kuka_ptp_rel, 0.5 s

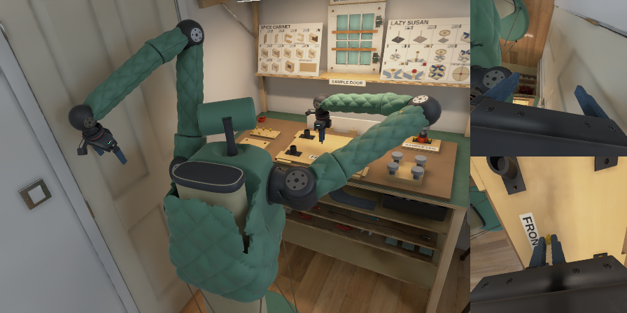R joints 117 46 -114 115 -75 78 -19, 689 -185 128, 0 1 -100, 99 -12 0, 12. L joints 157 -3 24 134 20 84 13, -120 423 427, 32 12 -94, 6 99 15, 110. Torso joints 573. Base. Camera -825 -530 991, 74 44 -51, 43 -89 -14

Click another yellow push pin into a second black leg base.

R: PTP_REL {A1 3.11, A2 12.92, A3 -1.81, A4 5.22, A5 -2.02, A6 4.16, A7 -6.53}
R: GRIP(0.0)
L: PTP_REL {A1 -0.06, A2 0.07, A3 0.13, A4 0.09, A5 0.11, A6 -0.10, A7 0.03}
